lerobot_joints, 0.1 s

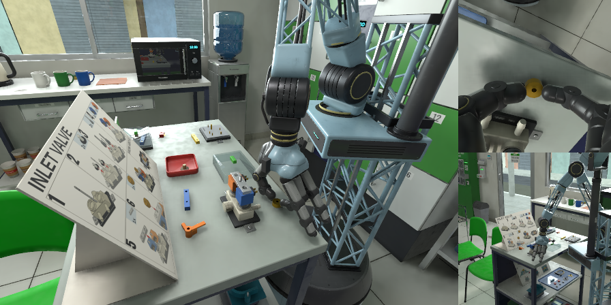R joints -25 26 32 134 -23 25 -58, 324 377 16, -5 5 -100, -68 73 7, 18, tips 0 -23 157, 30 117 164, 0 19 159, -30 117 164. Torso joints 491. Camera 445 834 427, 2 -86 -50, -100 -4 2
{"j1.pos": -24.5, "j2.pos": 25.9, "j3.pos": 32.0, "j4.pos": 133.6, "j5.pos": -22.6, "j6.pos": 25.2, "j7.pos": -58.4, "grip.pos": 12, "thumb_x.pos": 0.0, "thumb_y.pos": -22.6, "thumb_z.pos": 157.4, "index_x.pos": 30.3, "index_y.pos": 116.8, "index_z.pos": 163.9, "middle_x.pos": 0.0, "middle_y.pos": 19.1, "middle_z.pos": 159.5, "ring_x.pos": -30.3, "ring_y.pos": 116.9, "ring_z.pos": 163.8, "t1.pos": 491.1}

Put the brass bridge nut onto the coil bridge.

{"j1.pos": -24.3, "j2.pos": 25.8, "j3.pos": 32.2, "j4.pos": 133.5, "j5.pos": -22.4, "j6.pos": 25.4, "j7.pos": -58.5, "grip.pos": 2, "thumb_x.pos": 0.0, "thumb_y.pos": -18.1, "thumb_z.pos": 155.5, "index_x.pos": 30.3, "index_y.pos": 111.3, "index_z.pos": 167.7, "middle_x.pos": 0.0, "middle_y.pos": 11.6, "middle_z.pos": 156.5, "ring_x.pos": -30.3, "ring_y.pos": 110.2, "ring_z.pos": 168.4, "t1.pos": 491.1}
